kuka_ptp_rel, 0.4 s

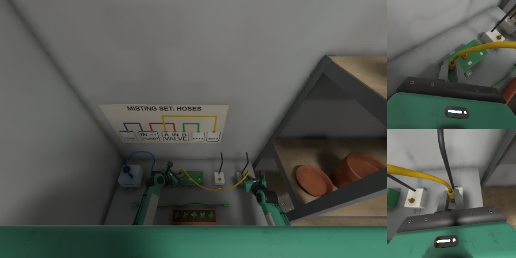R joints -19 13 0 97 25 -28 -15, 480 -309 873, 77 12 -63, 15 -99 -1, 15. L joints -9 -5 -4 90 34 -51 -59, 496 77 864, 51 -53 -68, -72 -70 1, 15. Torso joints 917. Base. Head 0 49. Camera 126 -1 1705, 66 0 -75, 0 -100 0

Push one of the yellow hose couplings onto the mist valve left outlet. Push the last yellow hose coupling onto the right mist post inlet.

R: PTP_REL {A1 -0.12, A2 0.00, A3 -0.06, A4 -0.09, A5 0.04, A6 0.29, A7 -0.06}
R: GRIP(0.0)
L: PTP_REL {A1 -0.50, A2 -0.07, A3 -0.10, A4 2.32, A5 -0.91, A6 -1.45, A7 1.28}
L: GRIP(0.0)
